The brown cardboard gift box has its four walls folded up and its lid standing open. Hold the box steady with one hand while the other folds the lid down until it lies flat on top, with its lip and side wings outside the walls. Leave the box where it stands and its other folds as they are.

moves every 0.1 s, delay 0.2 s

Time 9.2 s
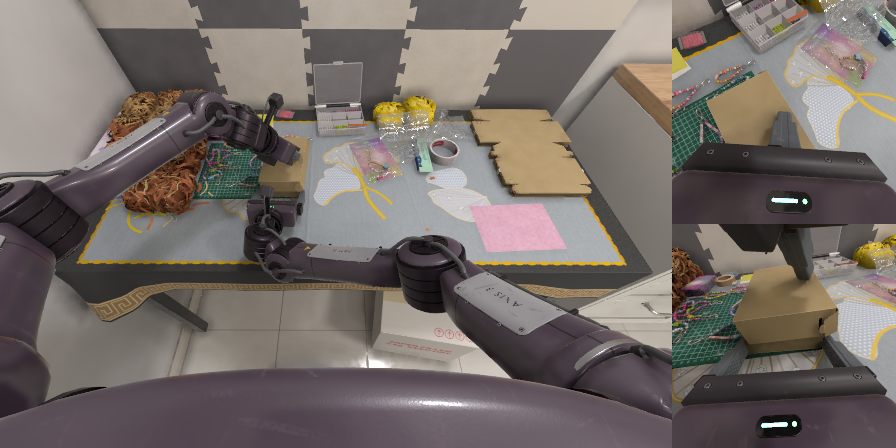C557 R466653376505536593600500495104e538599292 L477638393538579549579500439000e408577298

hold
hold
hold
R501498494 L500491498500500501540
R500498488 L500481497500500501540
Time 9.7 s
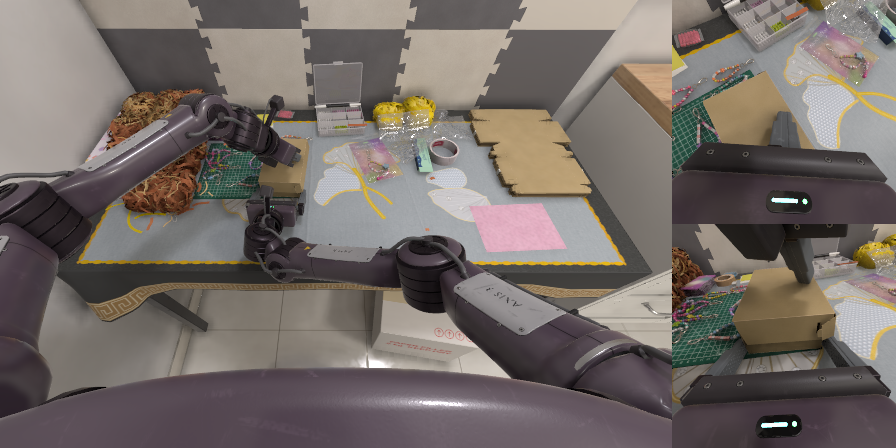C557 R466653376505536593600500495110e538599292 L477639394538579549579500439000e408577298

R500496480 L499469495501500500540
R500494473500499500500 L495462492500500500540
R503488467495495500500 L491458487500500500540
R505482464490491500500 L489459483500500500540
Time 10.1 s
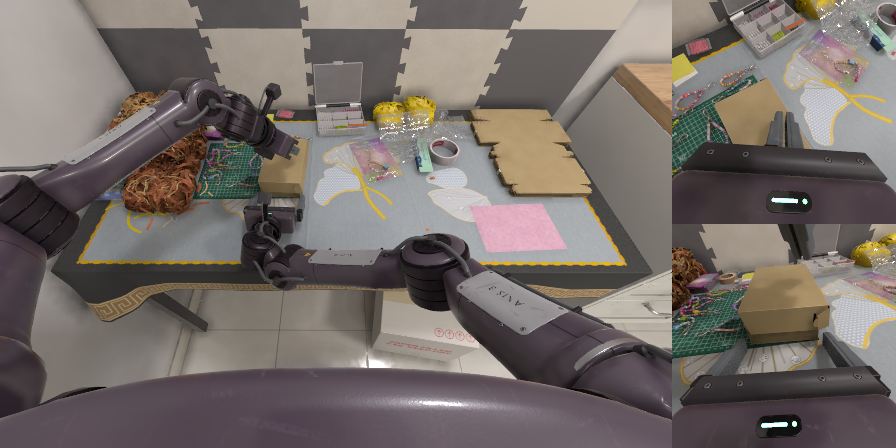C557 R465653370505536593600500495110e539599292 L476629392538579549579500439010e407574297

R511475469488489499500 L487464482500500500540
R515471475488489499500 L487471482500501500540
R515474484489490500500 L490479485500501500540
R512481491491492500500 L493487489499500500535
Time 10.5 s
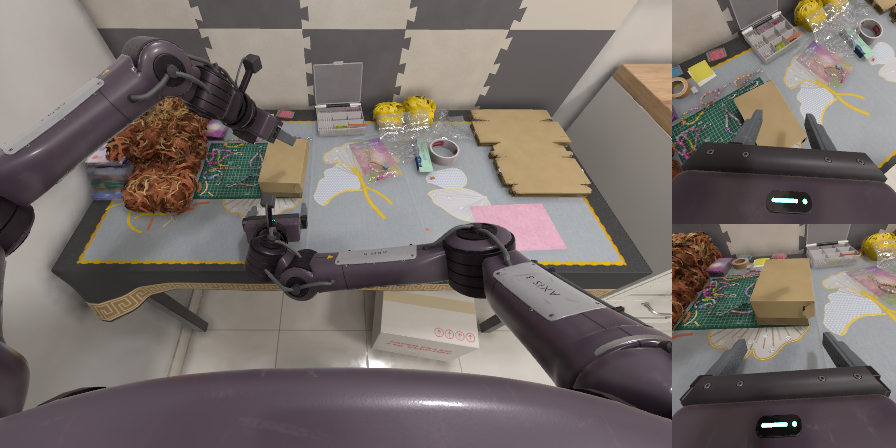C557 R468644356492550586600499509110e555598297 L470613385538578549579500439068e399568294

R508490497496495499500 L497493494
L499497498
R501499500500500500500
hold
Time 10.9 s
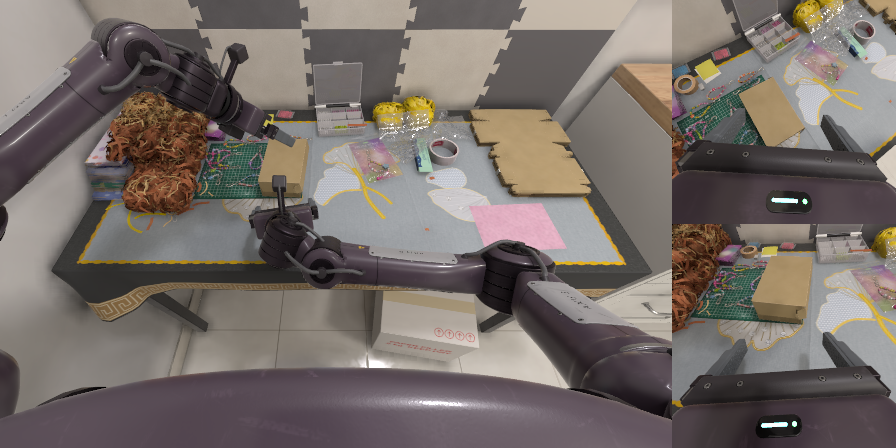C557 R472637352484559579598500519110e569604292 L467608382538579549579500439110e395566291

hold
hold
hold
hold
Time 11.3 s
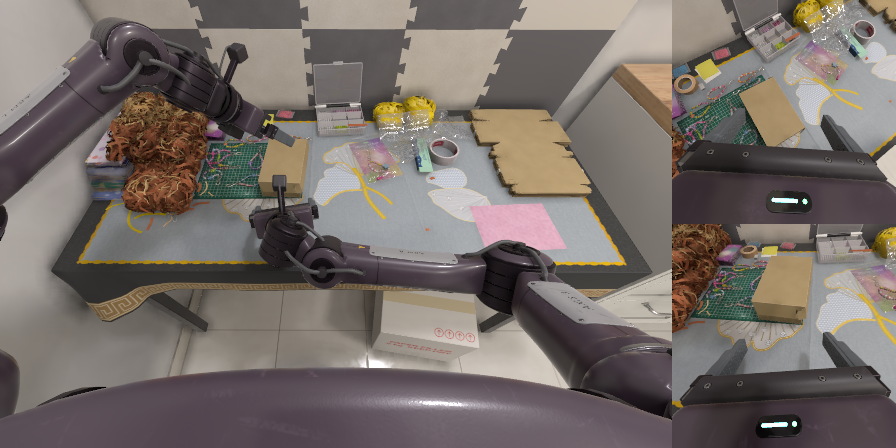C557 R472637352484559579598500519110e569604291 L467608382538579549579500439110e395566291

hold
hold
hold
hold
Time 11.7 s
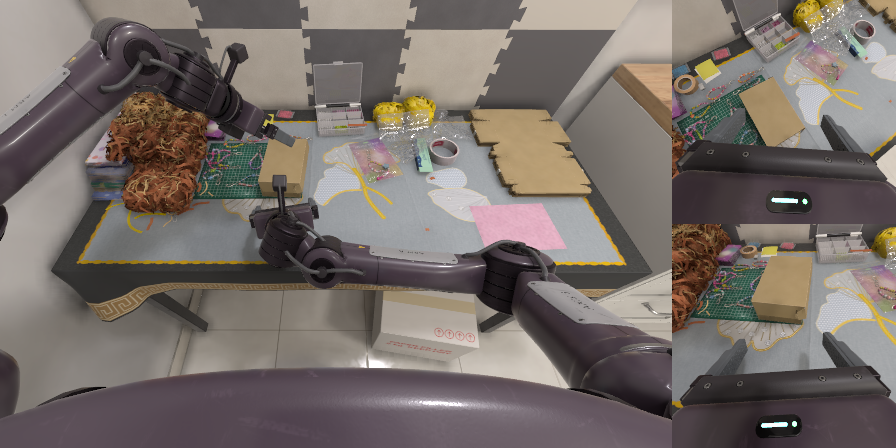C557 R472637352484559579598500519110e569604291 L467608382538579549579500439110e395566291

done
